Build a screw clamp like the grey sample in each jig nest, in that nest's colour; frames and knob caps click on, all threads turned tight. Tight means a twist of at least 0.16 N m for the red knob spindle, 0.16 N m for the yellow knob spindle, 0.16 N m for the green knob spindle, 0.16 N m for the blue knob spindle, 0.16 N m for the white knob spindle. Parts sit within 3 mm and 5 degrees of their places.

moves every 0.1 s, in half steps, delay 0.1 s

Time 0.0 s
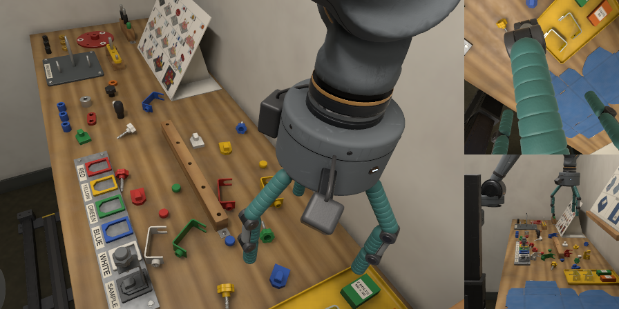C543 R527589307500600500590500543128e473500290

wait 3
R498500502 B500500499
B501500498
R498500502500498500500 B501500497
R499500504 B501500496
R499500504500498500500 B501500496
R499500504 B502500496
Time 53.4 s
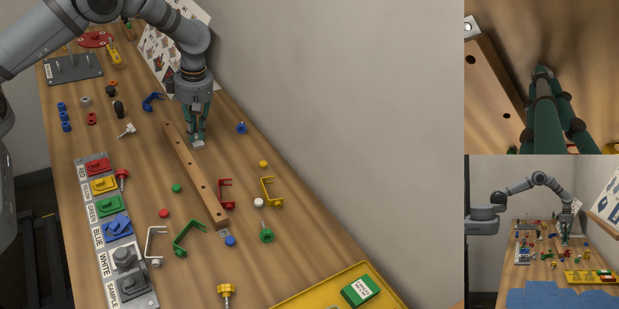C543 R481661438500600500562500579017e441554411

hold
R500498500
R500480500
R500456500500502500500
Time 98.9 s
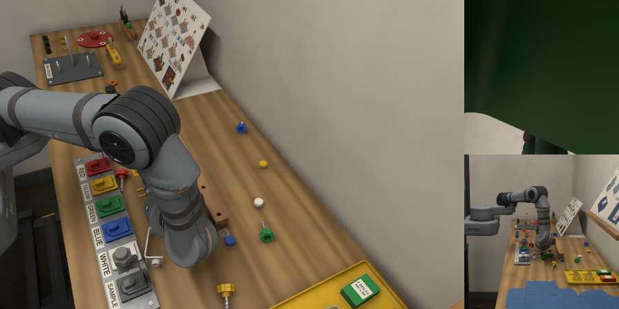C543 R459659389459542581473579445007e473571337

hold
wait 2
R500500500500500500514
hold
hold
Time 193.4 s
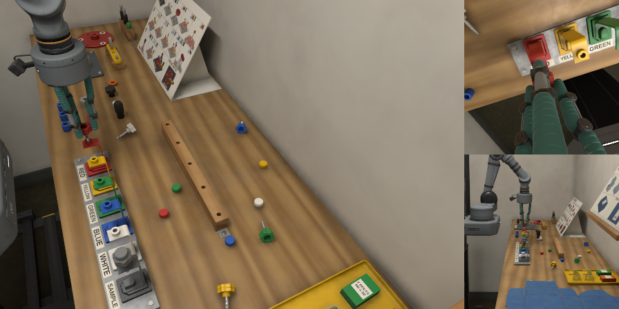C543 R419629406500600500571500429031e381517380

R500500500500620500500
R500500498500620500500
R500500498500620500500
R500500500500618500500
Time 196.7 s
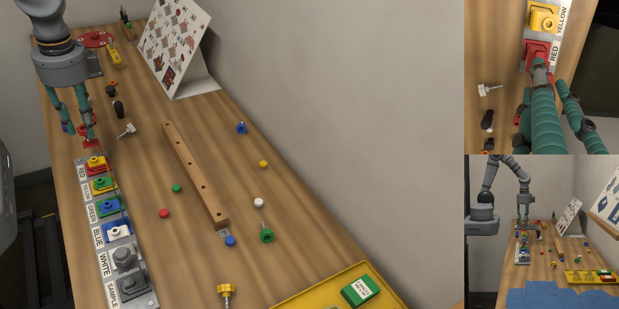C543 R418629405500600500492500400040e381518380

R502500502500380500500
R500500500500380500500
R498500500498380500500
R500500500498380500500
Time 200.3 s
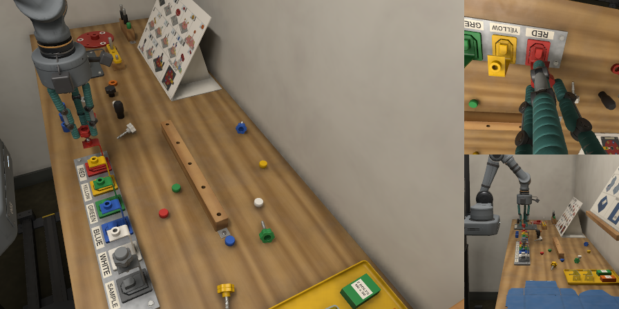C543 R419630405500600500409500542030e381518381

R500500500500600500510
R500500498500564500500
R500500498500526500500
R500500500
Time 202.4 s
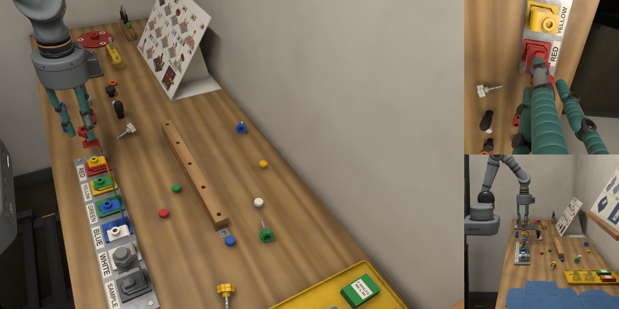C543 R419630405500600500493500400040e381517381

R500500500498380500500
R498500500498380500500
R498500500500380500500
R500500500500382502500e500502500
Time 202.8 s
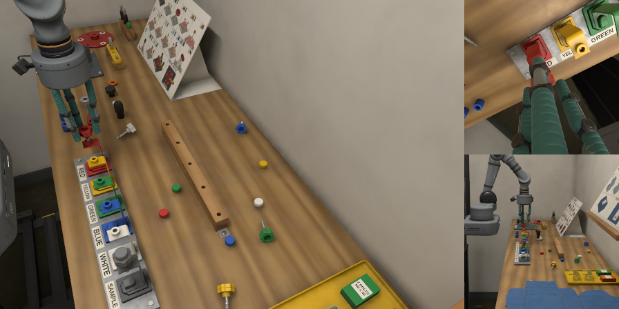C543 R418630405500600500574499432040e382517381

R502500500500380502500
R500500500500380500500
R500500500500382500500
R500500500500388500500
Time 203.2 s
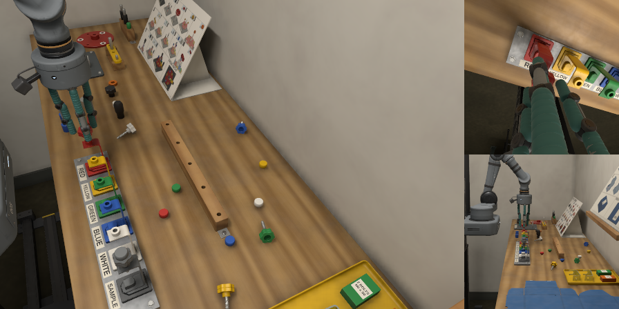C543 R419630405500600500597500525040e382517380

R500500500500400500487
R500500500500440500500
R500500500500478500500
hold
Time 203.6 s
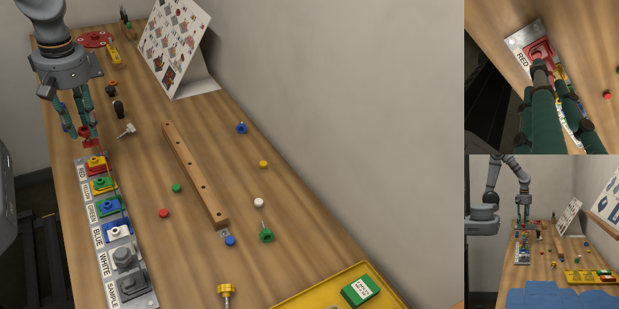C543 R419630405500600500574500567034e383516380

hold
hold
R500500500500508500493
R500502500500542500504
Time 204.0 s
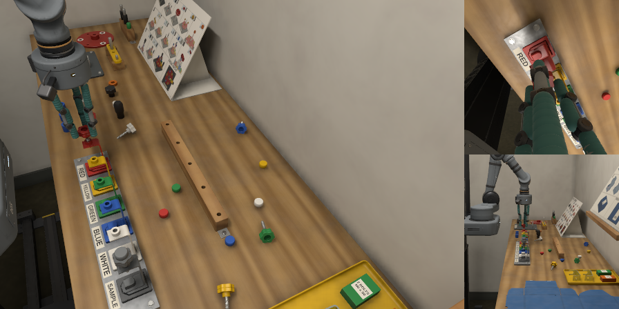C543 R419630405500600500575500566032e383516380

R500502500500582500500
R500502500500606500500
R500502500500614500500
R500502500500618500500e493506505
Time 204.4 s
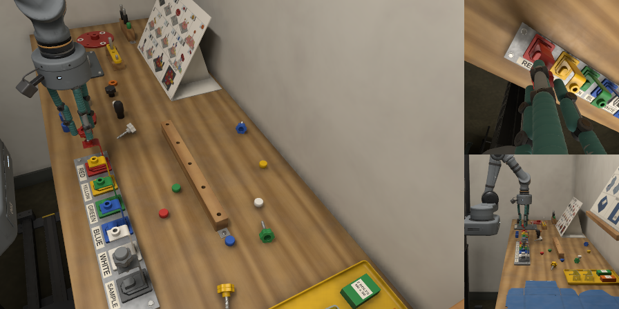C543 R419630405500600500599500511032e383517380

R500502500500620500500
R500502500500620498500
R500502500500620500500
R500502500500620500500
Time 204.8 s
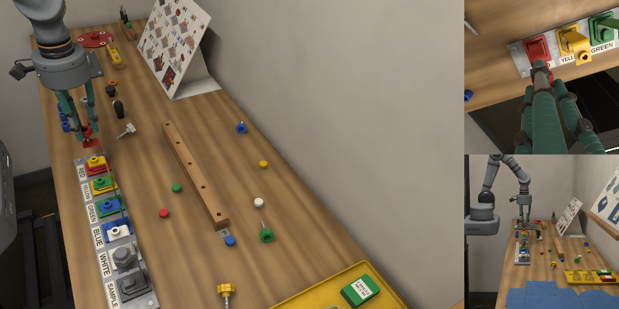C543 R419631406500600500571500430032e382517381

R500502500500620500500
R500502500500620500500
R500502500500620500500
R500502500500620500500
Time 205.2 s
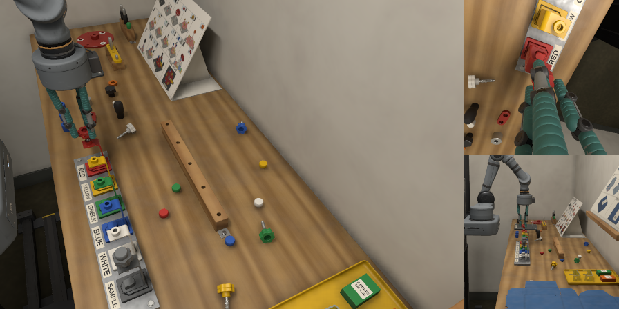C543 R419631406500600500489500401032e382518381

R500502500500620500500
R500502500500620500500
R500502500500620500500
R500502500500620500500
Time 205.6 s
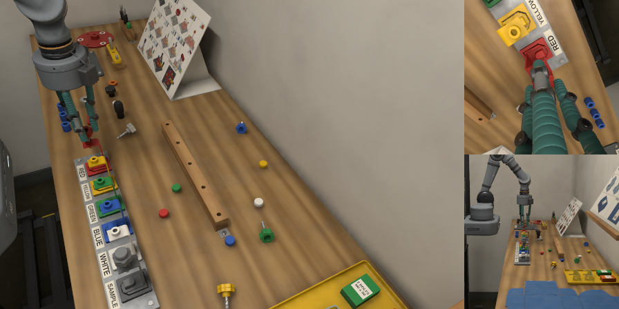C543 R419631405500600500416500446032e382518381

R500500500500618500500
R500500500500620500500
R500500500500618500500
R500500500500612500500e491506497
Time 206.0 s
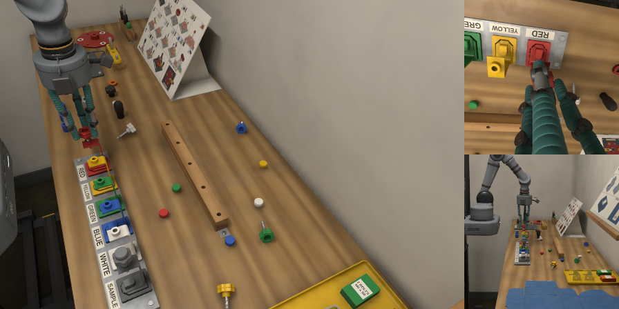C543 R419631405500600500409500542032e382518381

R500500500500598500510
R498500500500562498508
R500500500500526500500
hold
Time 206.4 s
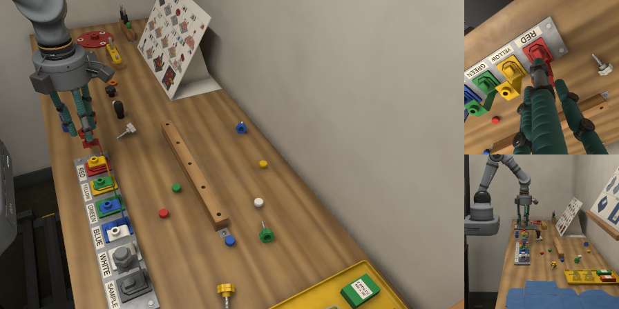C543 R419631405500600500439500579040e381519381

hold
hold
hold
hold
R500500500500458500500
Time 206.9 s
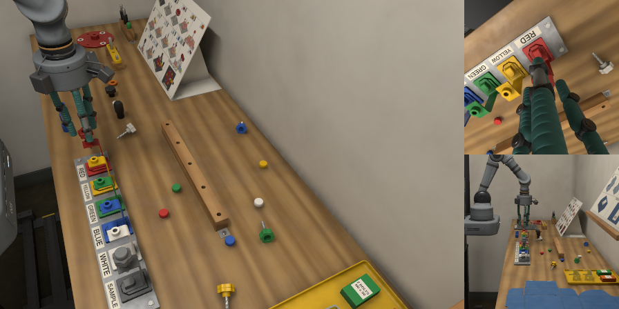C543 R419631405500600500440500580040e381519381

R500500500500414500500
R500500500500392500500
R500500500500384500500
R500500500500380500500
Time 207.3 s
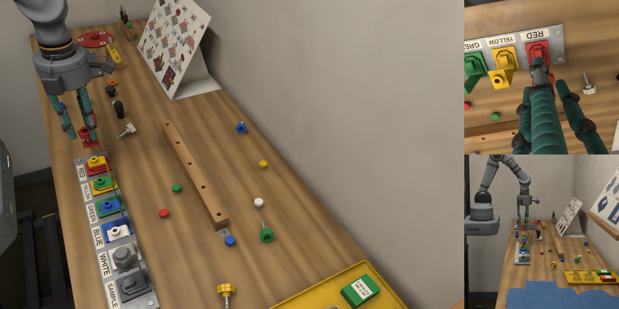C543 R419631405500600500404500529040e381519381

R500500500500380500500
R500502500500380500500
R500500500500380500500
R500500500500380500500
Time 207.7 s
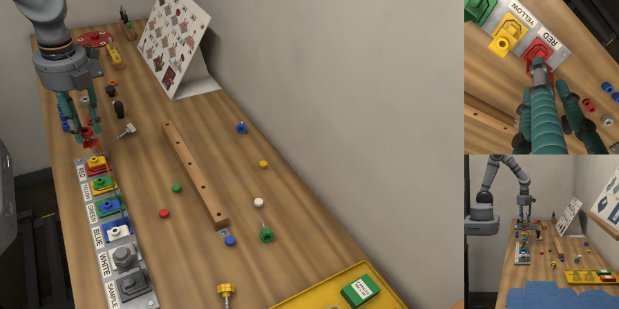C543 R419632405500600500412500453040e382518381

R500500500500378502500
R500500500500380502500
R500500500500380500500e498504500
R500500500500380500500
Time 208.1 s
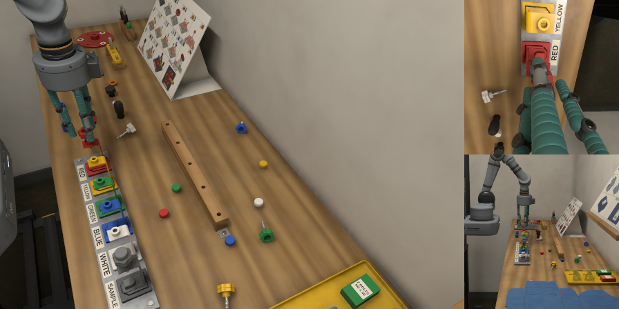C543 R419631405500600500482500402040e382518381

R498500498500380500500
R502500500500380500500
R502500502500380500500
R500500500500380500500
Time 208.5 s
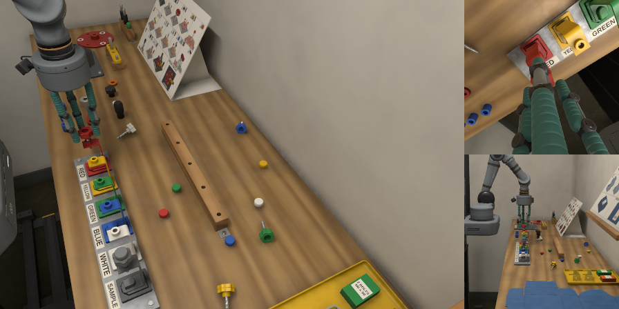C543 R419631405500600500566500425040e382518381

R500500498498380500500
R500500500498380500500
R500500502500380500500
R500500500500386502500
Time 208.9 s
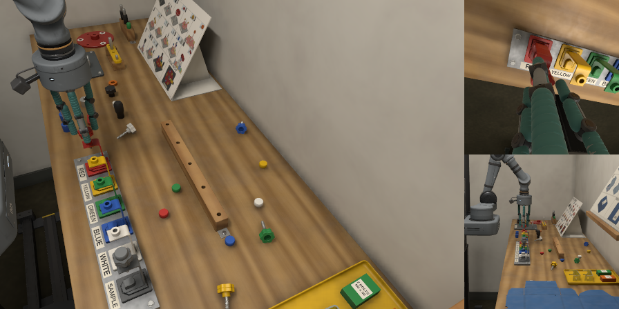C543 R419631405500600500600500504040e383517381

R500500498500402500487e500502500
R500500500500440500500
R498500500500478500500
hold
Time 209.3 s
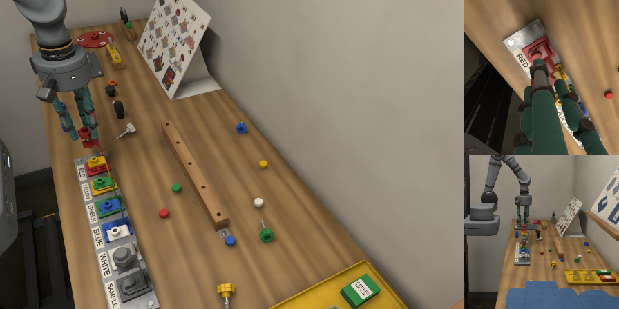C543 R419631405500600500575500566033e383517381

hold
hold
R500500500500508500500
R500500500500542500506
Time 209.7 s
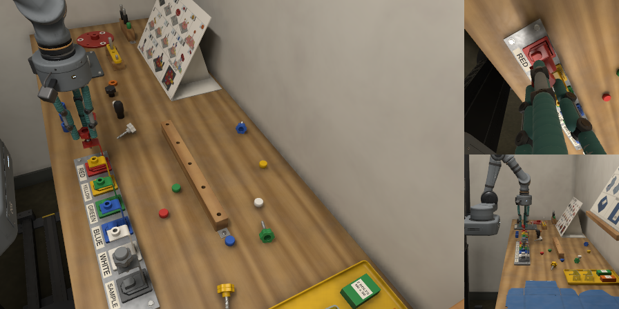C543 R419631405500600500574500567031e383517381

R500502500500582500500
R500502500500606500500
R500502500500614500500
R500502500500618500500
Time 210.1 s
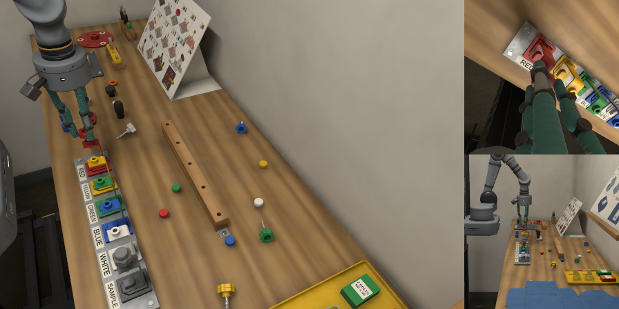C543 R419632405500600500599500511031e383517381

R500502500500620500500
R500502500500622500500
R500502500500620500500
R500502500500620500500
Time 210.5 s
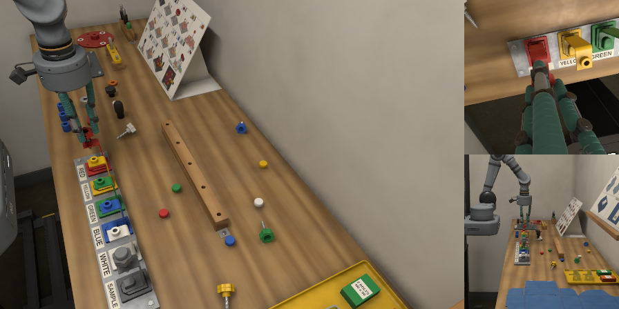C543 R419632406500600500578500438031e383517381

R500500498500620500500
R500500498500620500500
R500502500500620500500
R500502500500620500500
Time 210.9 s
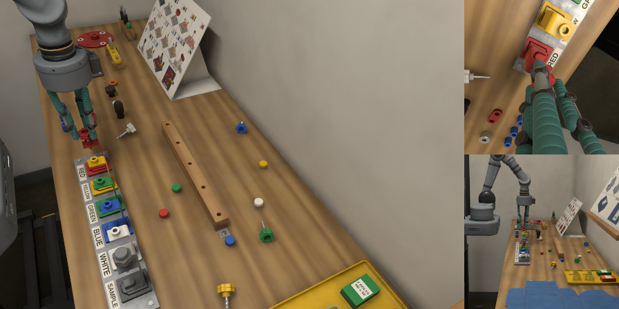C543 R419632405500600500489500401031e383518381

R500500500500620500500
R500500500500620500500
R500500500500620498500e492506499
R500500500500618498500
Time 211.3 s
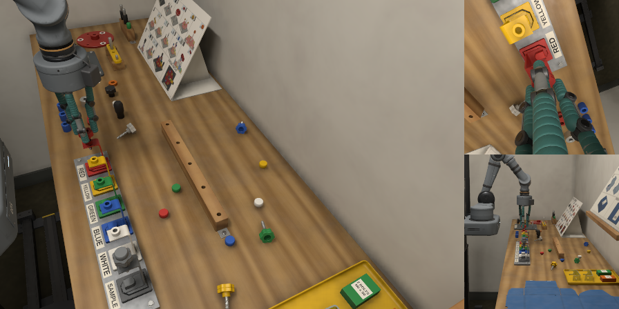C543 R419632405500600500422500437031e383518382

R500500500500618498500
R500500500500620500500
R500500500500620500500
R500500500500612500500
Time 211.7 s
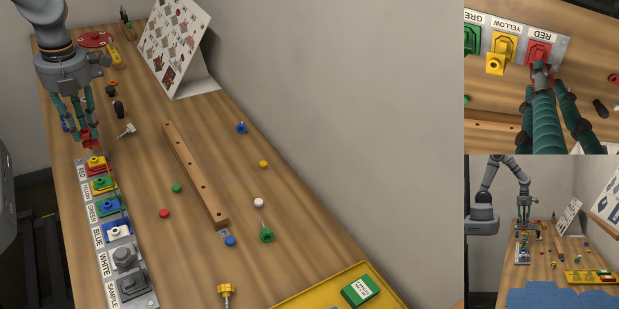C543 R419632405500600500405500531031e382519381

R500500500500598500510
R500500500500564500500
R500500500500526500500
hold
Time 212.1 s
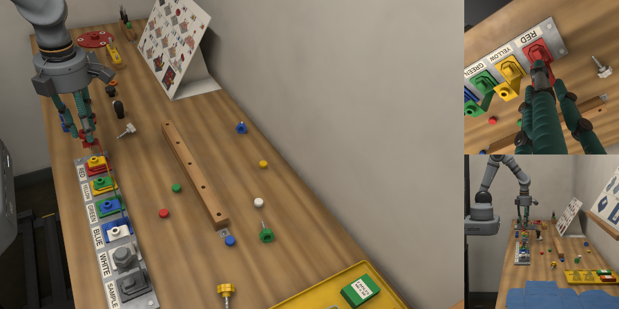C543 R419633405500600500438500578035e382519381

hold
hold
hold
hold
R500500500500462500500
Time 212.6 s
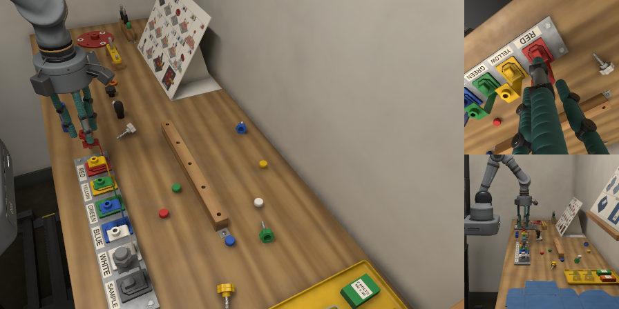C543 R419633405500600500439500580041e382519381

R500500500500422500500
R500500500500400500500
R500500500500392500500
R500500500498388500500e496506501
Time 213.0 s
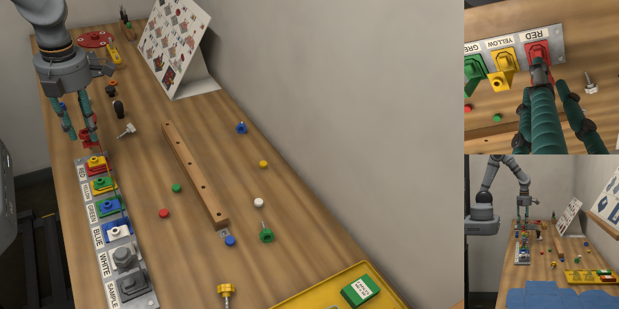C543 R419633405500600500410500543041e382519381

R500500500498388500500
R498500498500390500500
R500500500500390500500
R502500502500390500500
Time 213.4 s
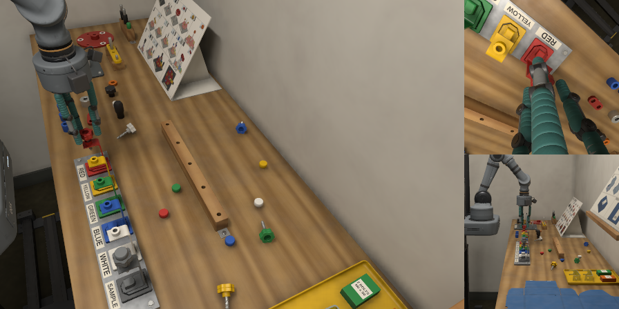C543 R418632405500600500407500462041e382519381

R500500500500388502500
R500500500500388502500
R500500500500388500500
R500500500500388500500
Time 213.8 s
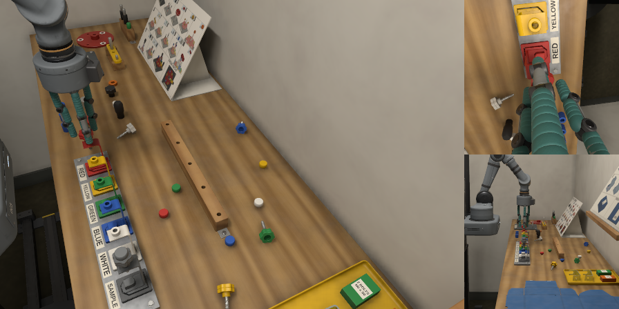C543 R419633405500600500465500406041e382518382

R500500500500390500500
R500500500500390500500
R500500500500388500500
R500500500500388500500
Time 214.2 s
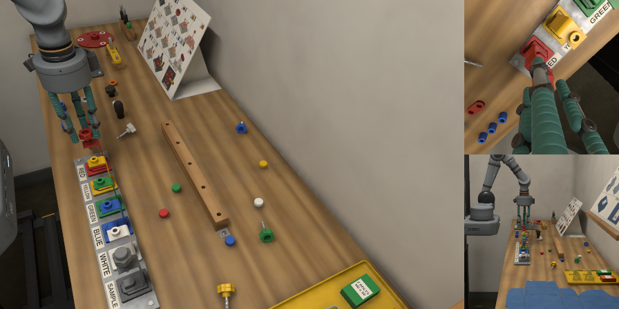C543 R419633405500600500546500411041e383518381

R500500500498390502500
R502500500498390502500
R500502500500388500500e498502500
R500502500500388500500
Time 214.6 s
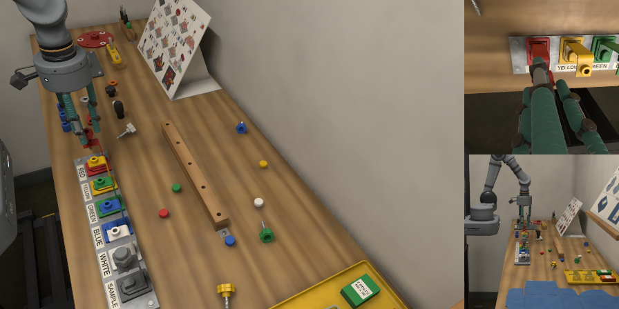C543 R419633406500600500599500484041e384517382

R498500498500388500500
R502500500500390500500
R502500500500390500500e498502500
R500498500500396500500
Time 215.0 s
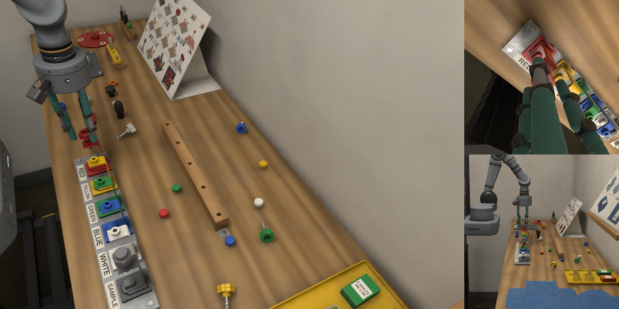C543 R419633405500600500584500554041e384517381

R496498499500410500487
R500500500500444500500
hold
hold
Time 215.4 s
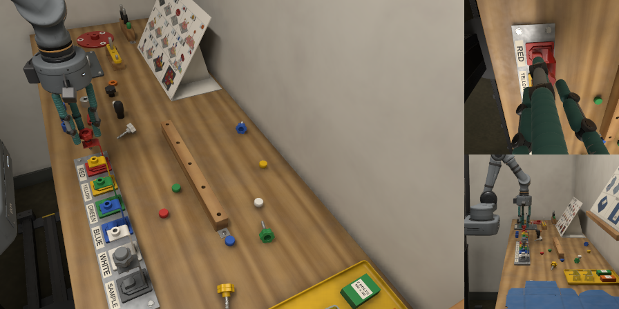C543 R419633405500600500536500593041e384517381

hold
hold
hold
hold
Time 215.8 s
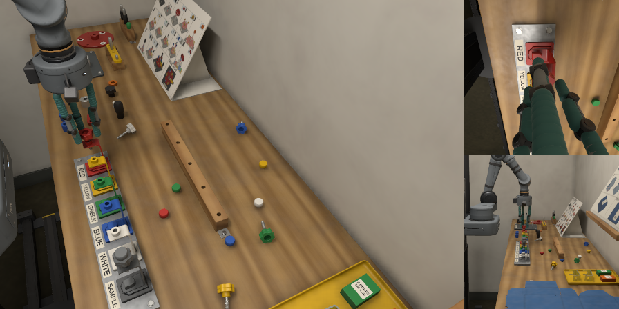C543 R419632405500600500535500594032e384517381

hold
hold
R500500500500500500495
hold
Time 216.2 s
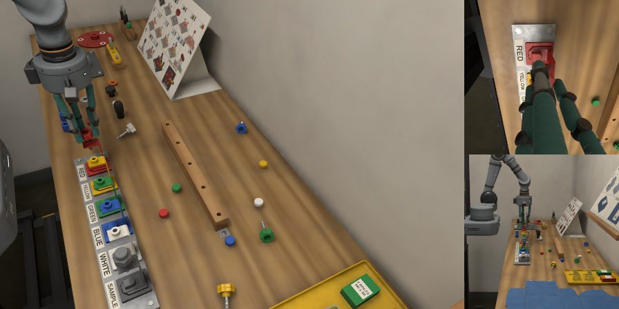C543 R419633405500600500535500594031e384517381

hold
hold
hold
R500500500500538500500
R500502500500578500500
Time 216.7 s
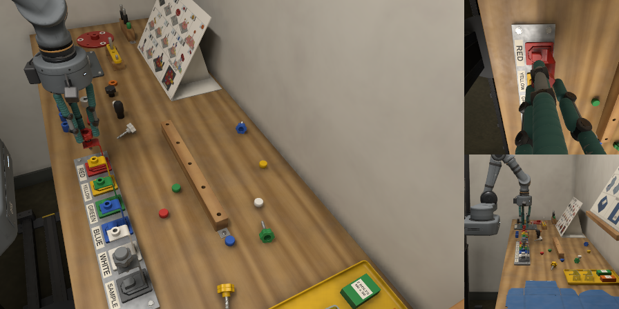C543 R419633405500600500538500593030e384517381

R500502500500600500500
R500502500500608500500
R500502500500612500500
R500502500500612500500
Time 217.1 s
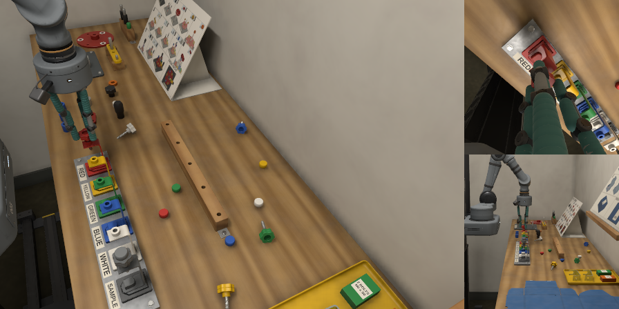C543 R419633405500600500595500531030e383517382

R500502500500610500500
R500502500500610500500
R500502500500612500500
R500502500500612500500
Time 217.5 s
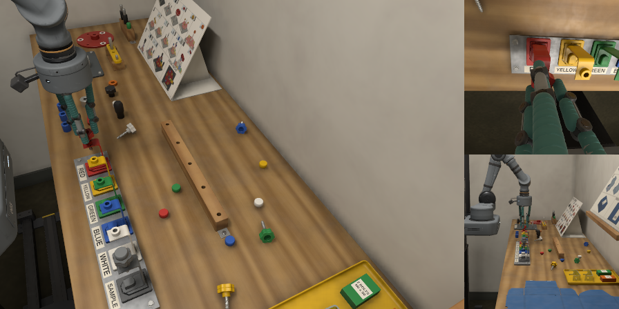C543 R419633405500600500592500461030e383518382

R500502500500612500500
R500502500500612500500e494506499
R500502500500610500500
R500502500500610500500
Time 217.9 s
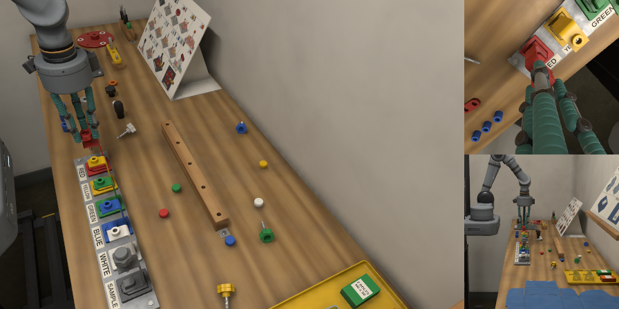C543 R419633405500600500533500405030e383518382

R500502500500612500500
R500502500500612500500
R500502500500610500500
R500502500500610500500
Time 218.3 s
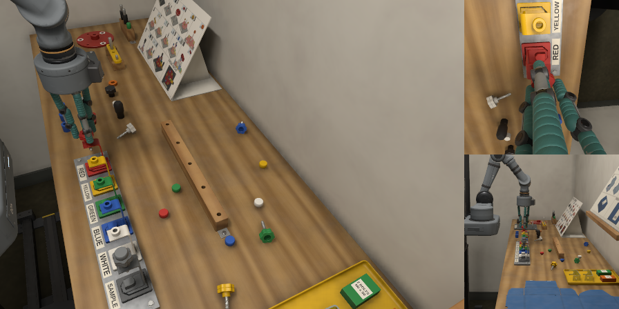C543 R419633405500600500452500412030e383519382

R500502500500598500500
R500502500500584500500
R500500500500566500500
R500500500500552500500
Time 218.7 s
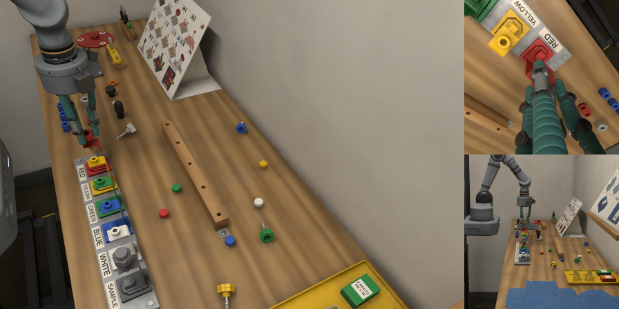C543 R419633405500600500406500467030e383519382

R500500500500538500500
R500500500500524500500
R500500500500512500500
R500500500500506500500
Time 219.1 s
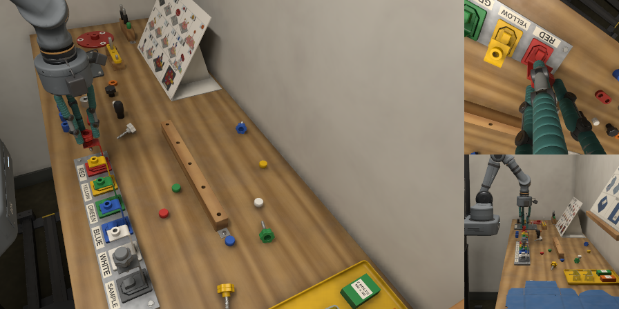C543 R419634405500600500401500485030e383519382

hold
hold
R500500500500494500500
R500500500500488500513
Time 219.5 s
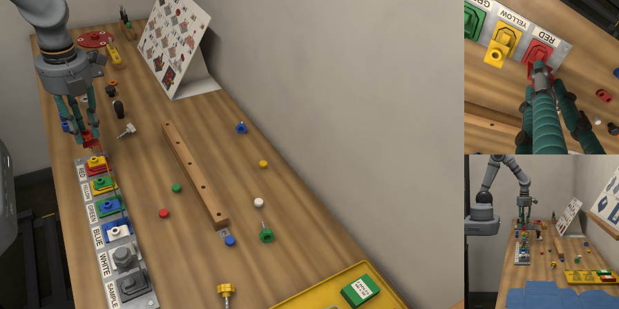C543 R419634405500600500401500485030e383519382

hold
hold
hold
R500498500500498500500
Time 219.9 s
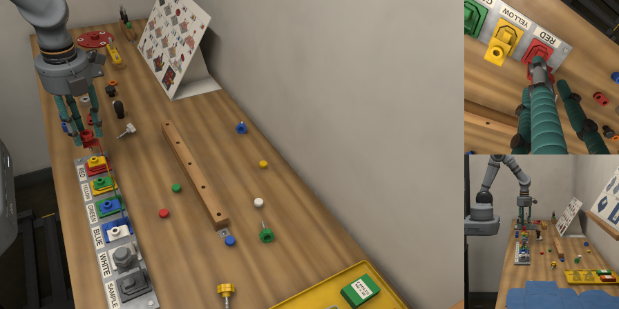C543 R419634405500600500402500480044e383519382

R502480498498494500500
R507464493496484499507
R527468477490456500500
R548482460484428503500
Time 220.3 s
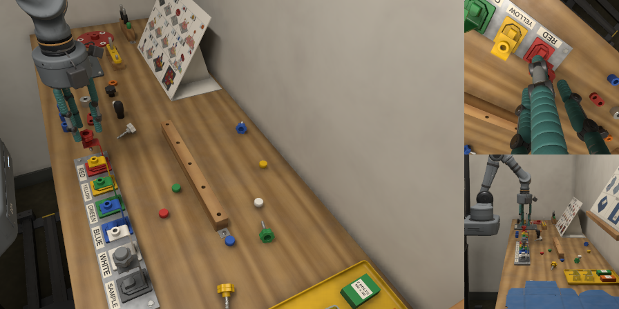C543 R420628404501600498404500471048e381518380

R568494446481414507500
R577502437481412509500
R580506432482414511500e560514511
R582506430482416513500e564514508
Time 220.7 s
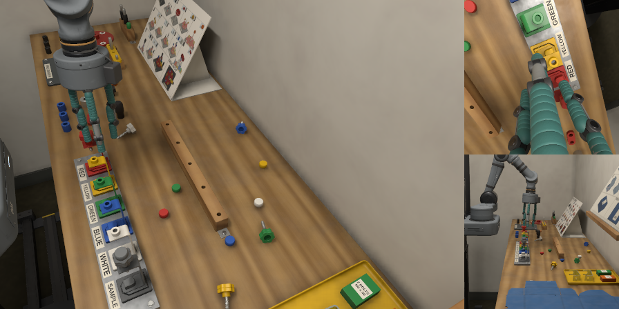C543 R437628390501599483447486417050e393519383

R582508430480418515500e572516509
R584510432481422517500e572514505
R586514431483426519500e575518500
R586514429483428519500
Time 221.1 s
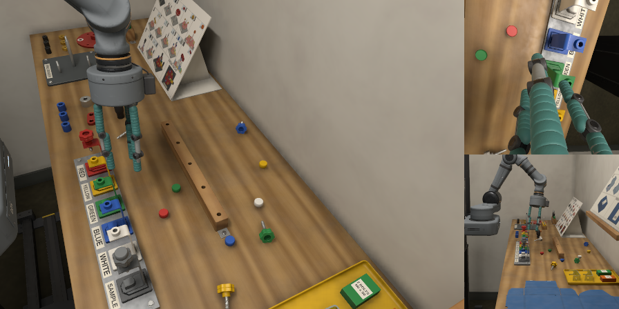C543 R455630375501596471504471404050e409523383

R586514427483432521500
R588516427483434523500
R588520429485438523500
R588522429485440523500
